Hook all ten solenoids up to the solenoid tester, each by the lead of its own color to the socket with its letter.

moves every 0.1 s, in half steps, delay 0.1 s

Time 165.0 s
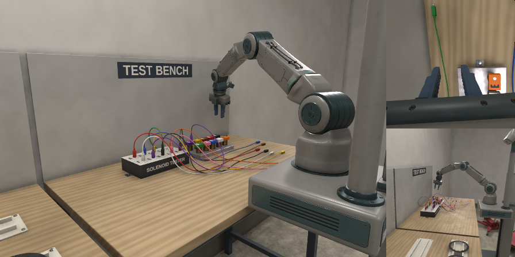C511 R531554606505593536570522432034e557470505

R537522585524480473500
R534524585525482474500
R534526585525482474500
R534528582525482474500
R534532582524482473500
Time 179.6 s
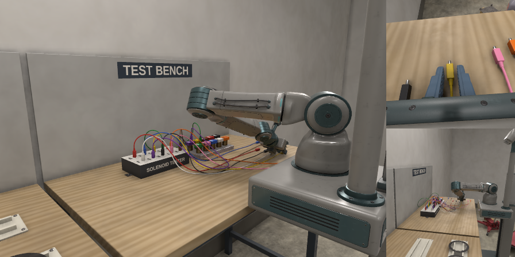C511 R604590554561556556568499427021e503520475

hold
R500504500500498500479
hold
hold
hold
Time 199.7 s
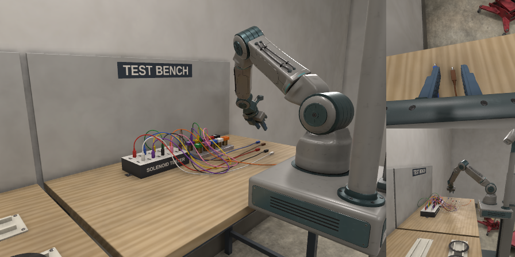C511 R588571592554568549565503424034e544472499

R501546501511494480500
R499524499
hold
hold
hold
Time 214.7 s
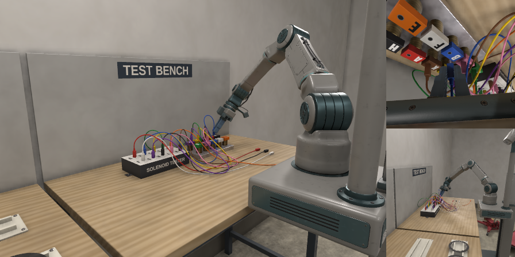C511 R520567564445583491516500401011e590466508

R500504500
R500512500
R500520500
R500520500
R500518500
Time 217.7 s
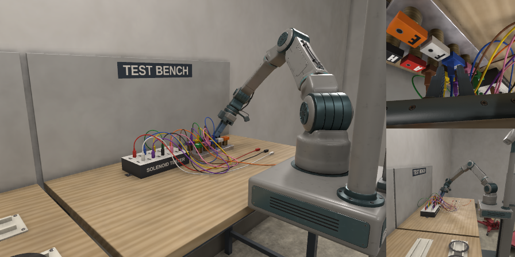C511 R522571564445583491516500401020e592468510

R531450506513490470500
R534446506517490466500
R537444506517488463500
R537446506517488463514
R542454505515488465500
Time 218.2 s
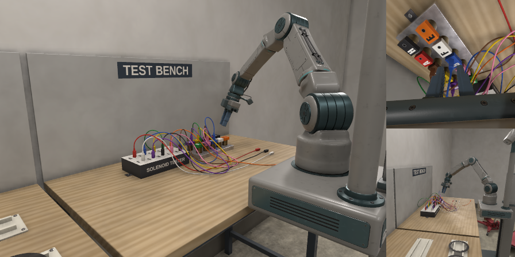C511 R532558566467594498524507403020e584456499

R550464504517490466500
R558480501518490465500
R562496500517488463500
R562512500517488463500
R562520500517490463500
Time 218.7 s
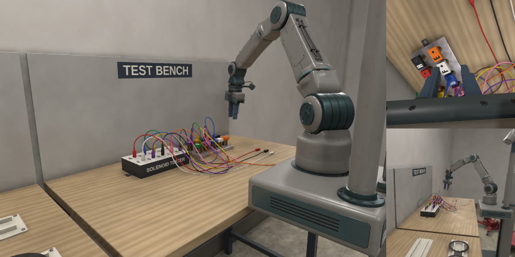C511 R545550566497599511537511408034e577449489

R561526498517490463500
R558528498515488465500
R557532497517488466500
R557536497518490465500
R554540497517490463500
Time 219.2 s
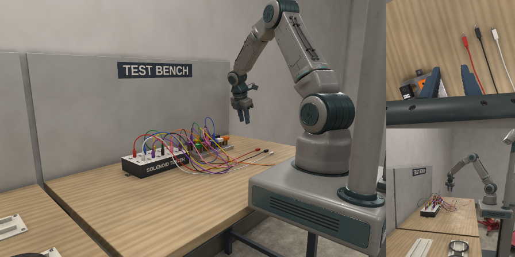C511 R560557566525593526550511414034e569448485

R549542498517490463500
R545546500517490463500
R538552498518488465500
R524558498518488465500
R513562499515488465500
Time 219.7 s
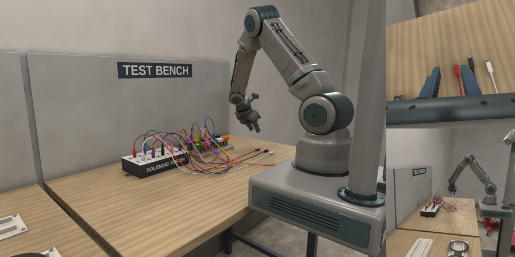C511 R572568566549576543560506420034e552455486

R504558499515490467500
R501550501513492473500
R500530500508496483500
R501512501504498493500
hold
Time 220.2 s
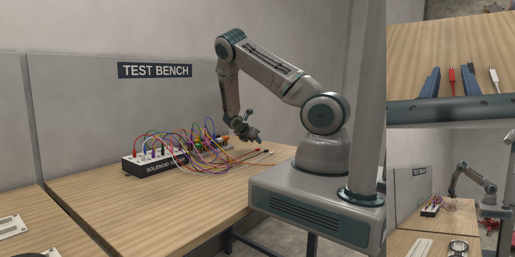C511 R574581566561557555567499426034e529473486

hold
hold
R504514504500500500487
R510528507
R511542508
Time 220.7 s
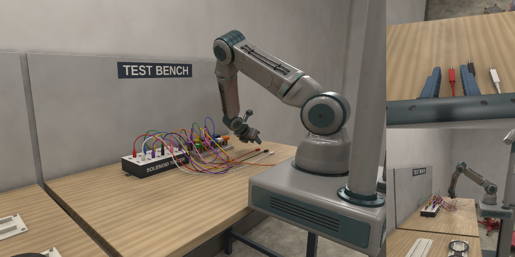C511 R574581566561556555567499426020e528475486

R509542508
R506536506
R503526503
R501514499
hold
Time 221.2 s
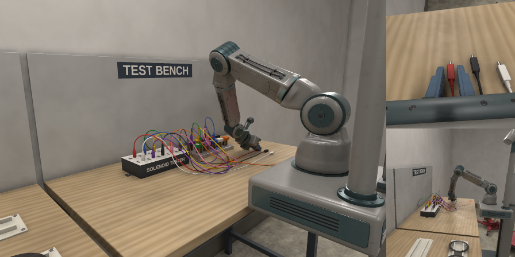C511 R577591568562556555567499426021e525483490

R499506499
R499506499499500501479
hold
hold
hold
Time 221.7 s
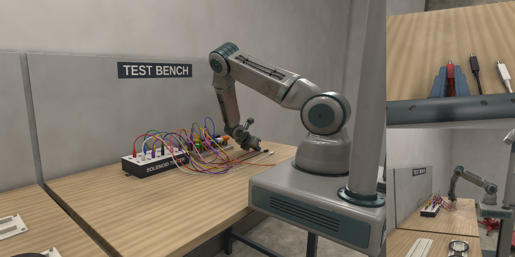C511 R577591567562556555567499426011e525484490

hold
hold
R494488497497500506500
R489468492493504513500
R480446492489508523500
R472438494485510530500
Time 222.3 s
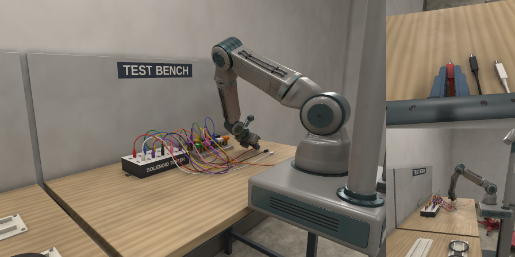C511 R575587566559561553566501425011e527479489

R460438503485510533500
R452442509483510534500
R445448513483510534500
R443452517482512535500
R442456519482512535500
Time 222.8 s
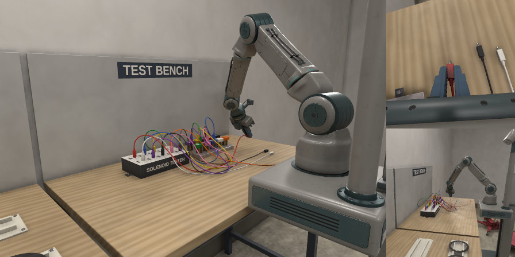C511 R563572568543582538557508419011e551458490

R439456519483510537500
R438458520485510535500
R439458521485510535500
R439462521483510534500
R439462521482512535500
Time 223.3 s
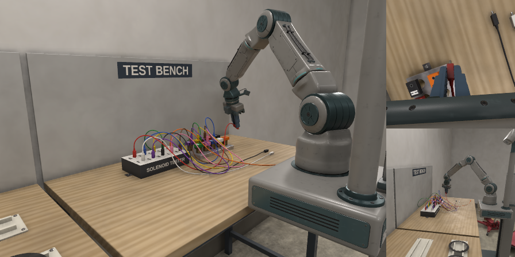C511 R548561573518596522546512412011e567455494

R438464523482512535500
R438464523485510535500
R436468521485510535500
R435468523485510535500
R434476524483512534500
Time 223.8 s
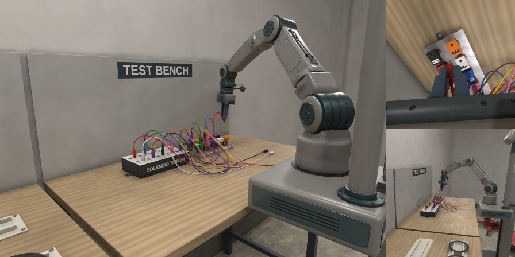C511 R532552578490599507534510406011e575459501

R434486524483510534500
R445514519483510534500
R462542513485512535500
R482564507485512535500
R494570503485510535500
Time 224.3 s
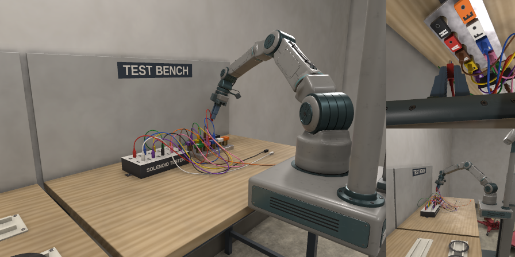C511 R519555583461592496522505403011e579470511

R500566500486508528500
R501552499490506518500
R499528499496504510500
R500510500
hold
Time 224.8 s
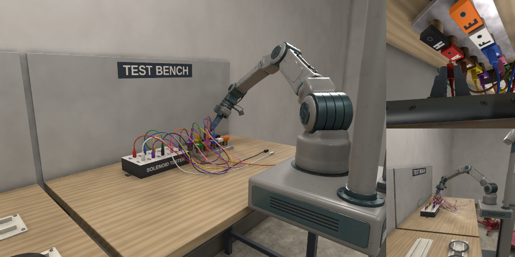C511 R518567583444583491516500401011e588481518

hold
hold
R499508499
R499518499
R499522499
R500518500
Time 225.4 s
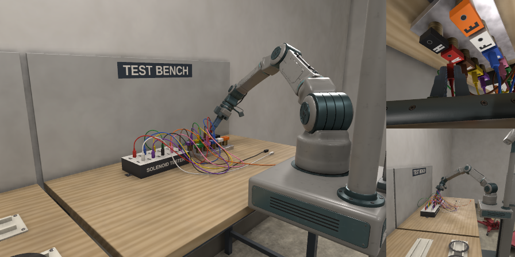C511 R518570583444583491516500401011e588482518

R501516499
R500520500
R500520500
R500524500
R500528500
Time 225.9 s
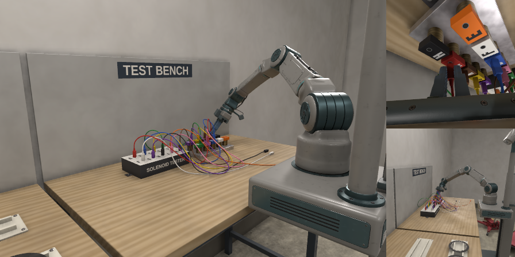C511 R518573583444582492516501401011e588484519

R500532500
R500528500
R500526500
R499516499
R499506499
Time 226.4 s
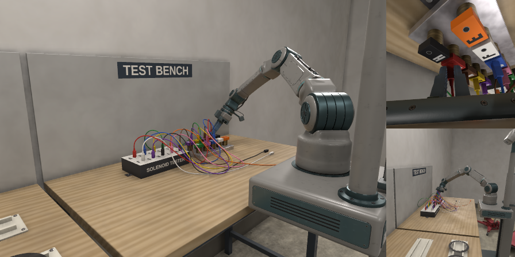C511 R518574584443581491516501401011e589486520

R499504499
hold
hold
R500500500500500500500
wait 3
R500500500500500500510
R500500500500500500509
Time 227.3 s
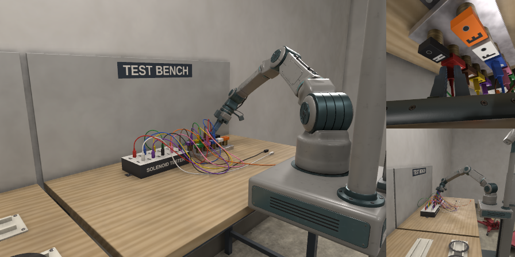C511 R518574584444582491516500401011e588485519

hold
hold
R506492500
R518476501500500497500
R531456503503498494500
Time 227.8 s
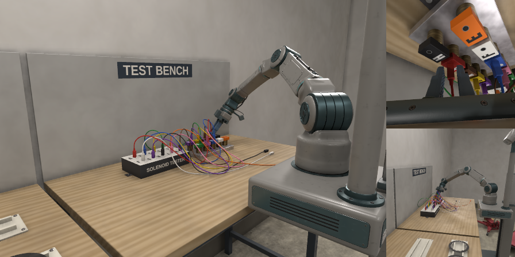C511 R519573584444582491516500401020e589484519

R538442504508494483500
R542436505513490473500
R544432507517488466500
R550432504518488465514
R558440496517488463500
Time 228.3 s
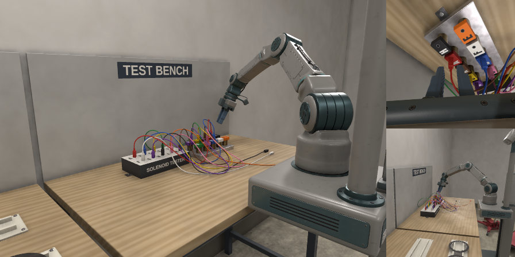C511 R529558585461592497523506403022e586473513

R566454484517490463500
R571478471517488463500
R575496462518488465500
R575508453517488463500
R572514450517488463500
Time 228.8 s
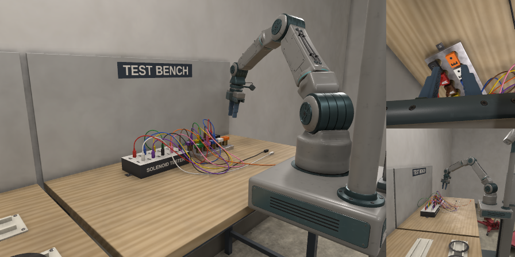C511 R547551579491599509536512407034e582458500

R569518450517488463500
R568522452518488465500
R566522450518490465500
R568526449517490463500
R566528450517490463500
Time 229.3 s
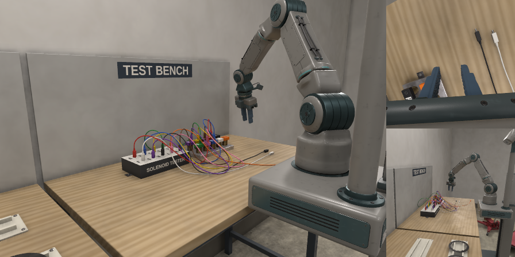C511 R564556566520595525549512414034e577447487

R565530452517488463500
R563532450517488463500
R562536452517488463500
R559544455517488463500
R551554463517490463500
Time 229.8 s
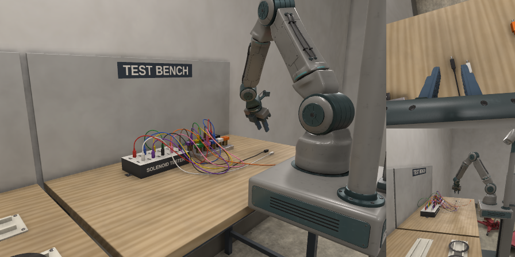C511 R581564554545579542561507421034e564445479

R537564474518490465500e405566530
R521568487517490469500
R507560496514490474500
R500544500510492482500
R497524500
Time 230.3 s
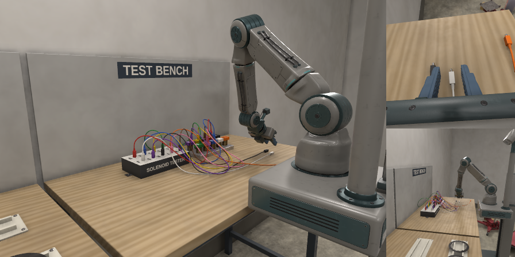C511 R587579549559559556569500427034e543461486

R500508500503500497500
hold
hold
R504514504500498500487
R510528507
